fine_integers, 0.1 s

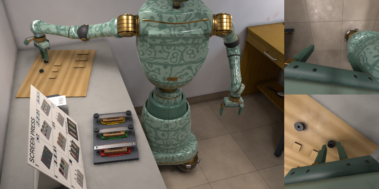R -119 -776 841, 0 0 -100, -70 -71 0, 33. L 83 406 528, 1 0 -100, 0 -100 0, 110. Base. Camera 1432 -195 1744, -79 2 -61, 2 100 0
-11851,-77553,84122,29031,-11917,20,3287,8303,40637,52756,-31396,28,-127,11000,0,0,0

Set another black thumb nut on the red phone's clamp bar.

-11846,-77562,83589,29023,-11915,15,3287,8320,40639,52742,-31399,27,-127,11000,-3,2,1
